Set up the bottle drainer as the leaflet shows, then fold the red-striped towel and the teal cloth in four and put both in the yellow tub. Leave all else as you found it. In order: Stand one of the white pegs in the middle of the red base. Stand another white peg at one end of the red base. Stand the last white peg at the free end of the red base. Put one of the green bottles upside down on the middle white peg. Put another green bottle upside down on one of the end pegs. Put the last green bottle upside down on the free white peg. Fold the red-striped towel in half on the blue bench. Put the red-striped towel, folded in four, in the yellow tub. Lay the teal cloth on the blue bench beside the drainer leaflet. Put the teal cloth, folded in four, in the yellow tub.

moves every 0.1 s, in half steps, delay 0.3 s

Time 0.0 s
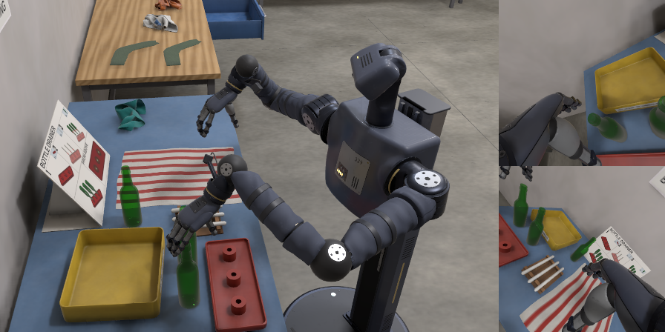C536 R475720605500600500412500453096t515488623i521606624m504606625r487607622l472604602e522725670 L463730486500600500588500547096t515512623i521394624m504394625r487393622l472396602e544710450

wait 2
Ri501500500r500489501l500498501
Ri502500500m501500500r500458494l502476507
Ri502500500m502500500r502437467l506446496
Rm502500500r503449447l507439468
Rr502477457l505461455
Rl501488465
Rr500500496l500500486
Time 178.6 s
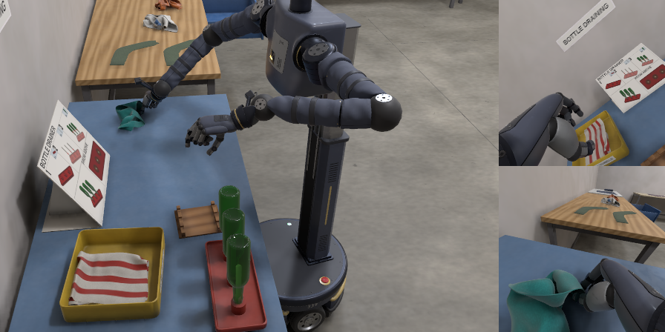C536 R379790754450586496493500600000t517538625i517551626m506544573r490540565l479539559e461703763 L463703551458591497590542508032t515486624i515421626m506457574r490459566l478461559e582661531

Ri505474487m500500497r500500497l500500498
Rm500500497r500500497l500500498
Rm500500497l500500498
Rt501530487i505474486m500500497r500501498l500501498
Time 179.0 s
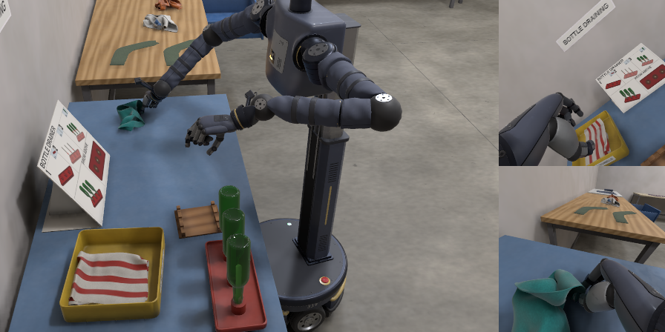C536 R379790755450586496493500600000t517539625i517549625m506544569r490540561l479540555e461703763 L463703551458591497590542508032t515486624i515421626m506457574r490459566l478461559e582661531

Rm500500497
Rr499501498l500501499
Rm500501498r499501499l500501499
hold
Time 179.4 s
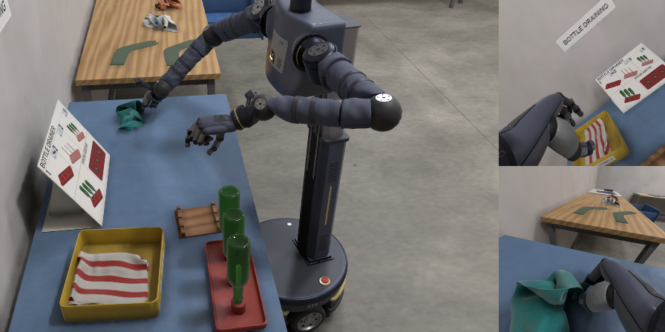C536 R379790755450586496493500600000t518538625i517549625m506544566r491540558l479540553e461703763 L463703551458591497590542508032t515486624i515421626m506457574r490459566l478461559e582661531

Rm500501499r500502499l500501499
R500492502
R500474502
R500454502t500525490i504477489
R502444502t499517494i503485494
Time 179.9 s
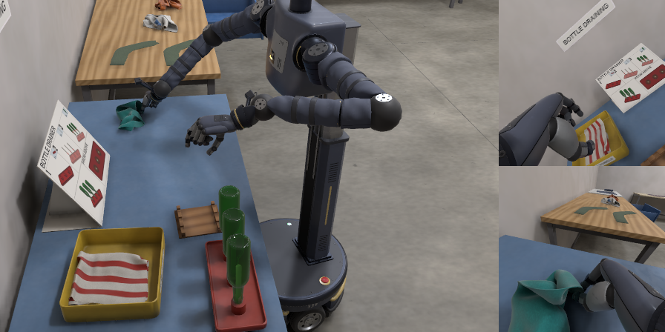C536 R379790755450586496493500600000t518539625i517550625m506545563r490542556l478542551e461703763 L463703551458591497590542508032t515486624i515421626m506457574r490459566l478461559e582661531

R502440498502498498500t499515495i502486495
R499440494504494498500e501464522
R499434488505490495500t499517494
R500428484507484493500
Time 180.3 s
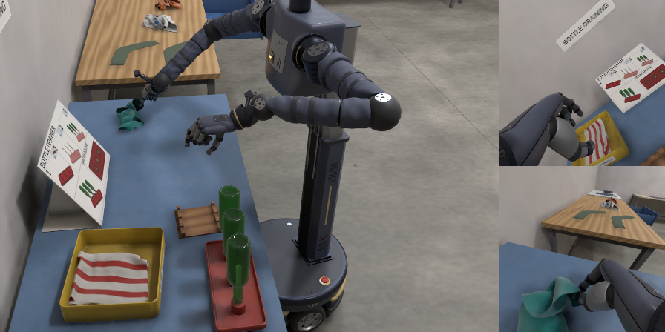C536 R380780755450587496493500600000t517539625i517551625m506545563r490543556l478542551e462698767 L463703551458591497590542508032t515486624i515421626m506457574r490459566l478461559e582661531

R500422480511478491500t499519494i503484494
R501420476513474490500t499520493i503483493
R501420474515472488500t499519494i503484494
R501420472515472488500t500520492i504481491
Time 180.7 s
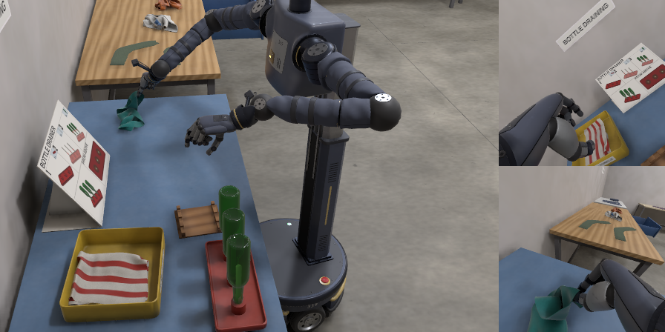C536 R380764752454589496483495598000t517538625i517550625m506545563r490543556l478542551e463690772 L463703551458591497590542508032t515486624i515421626m506457574r490459566l478461559e582661531

R499420472513474488500t500518493i503483493
R501422474513474488500t500516494i503485494
R501432478513476490500t500515495
R500448482509482493500e499478504
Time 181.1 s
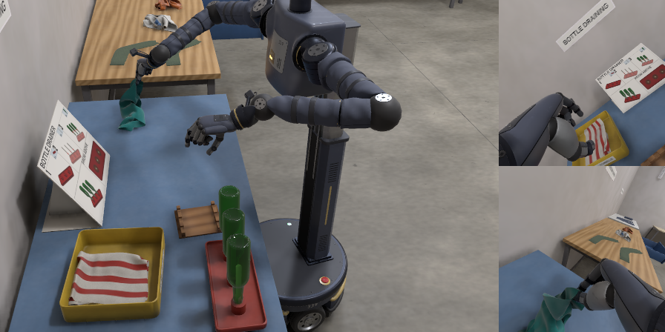C536 R380747746463593498462487592000t516540625i517552626m506545563r490543556l478542551e464683776 L463703551458591497590542508032t515486624i515421626m506457574r490459566l478461559e582661531

R499470490505490495500
R500490496
hold
R500500500
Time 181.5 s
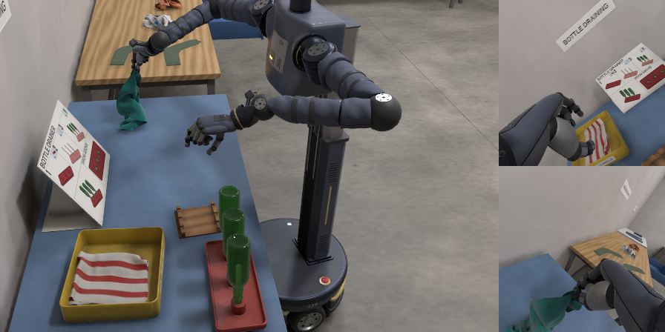C536 R380733742469595500447483583000t517540625i522551626m506545563r490543556l478542551e464678778 L463703551458591496590542508032t515486624i515421626m506457574r490459566l478461559e582661531

hold
hold
hold
hold
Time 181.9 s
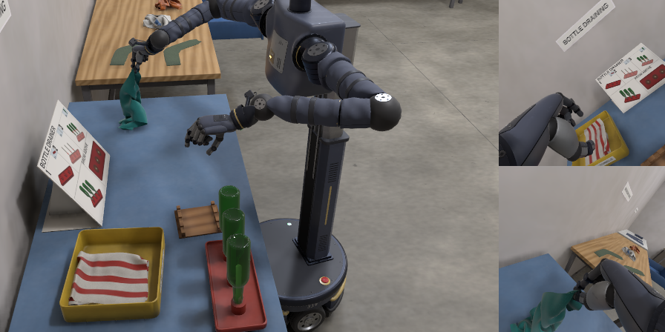C536 R381733741470595500447483583000t517540625i522551626m506545563r490543556l478542551e464677778 L463703551458591497590542508032t515486624i515421626m506457574r490459566l478461559e582661531

hold
hold
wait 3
R501482494 L496510517500508502500t500499500i500502500
R504462485 L490520535500518504500t501492499i501507499m500500499r500500499
